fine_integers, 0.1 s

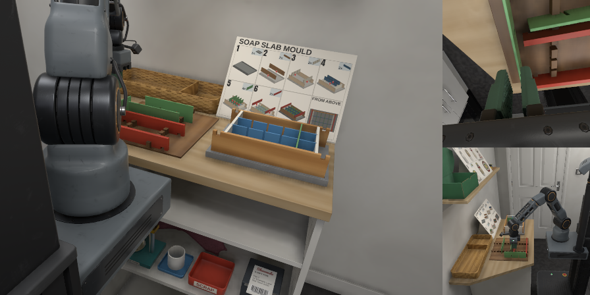R 450 231 127, 0 1 -100, 0 -100 -1, 14. Base. Camera -314 -343 415, 86 24 -46, 32 -94 11
44999,23125,12653,-31315,-29,20,1446,0,0,0

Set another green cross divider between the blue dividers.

44999,23134,12044,-31309,-34,18,1446,1,0,-2
